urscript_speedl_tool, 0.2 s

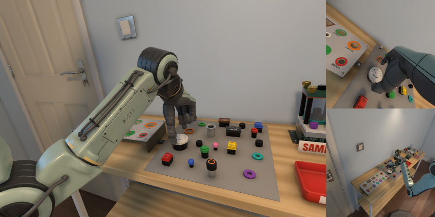R 19 276 506, 0 100 0, 43 0 90, 52, tips 20 8 149, 19 105 150, 8 52 90, -14 48 80. Camera 333, -4 35 93, 99 12 0

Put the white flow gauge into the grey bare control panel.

speedl(in_tool([-0.001, 0.001, 0.005, 0.00, 0.00, 0.00]), a=5)
rq_move(139)
set_thumb([0.000, 0.000, 0.000])
set_index([0.000, 0.000, 0.000])
set_middle([0.000, 0.000, 0.000])
set_ring([0.000, 0.000, 0.000])
